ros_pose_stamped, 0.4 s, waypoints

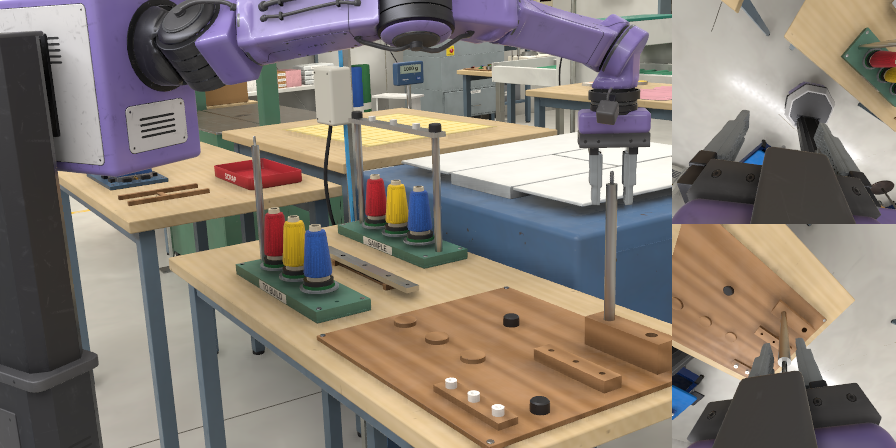R 444 -667 236, -1 0 -100, 41 -91 0, 33. L 360 330 364, 0 0 -100, 0 -100 0, 94. Base. Camera -784 -1088 534, 77 58 -25, 59 -81 -6
right_pose: {position: {x: 0.4436, y: -0.6667, z: 0.2357}, orientation: {x: -0.978, y: -0.211, z: 0.003, w: 0.001}}
right_gripper: {position: 0.0334}
left_pose: {position: {x: 0.3603, y: 0.3295, z: 0.3637}, orientation: {x: -1.000, y: 0.000, z: -0.001, w: 0.000}}
left_gripper: {position: 0.0940}
base: {forward: 0.0000, left: 0.0000, turn_left: 0.000}

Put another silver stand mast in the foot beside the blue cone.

right_pose: {position: {x: 0.4436, y: -0.6667, z: 0.2077}, orientation: {x: -0.978, y: -0.210, z: 0.001, w: 0.000}}
base: {forward: -0.0002, left: 0.0000, turn_left: 0.000}
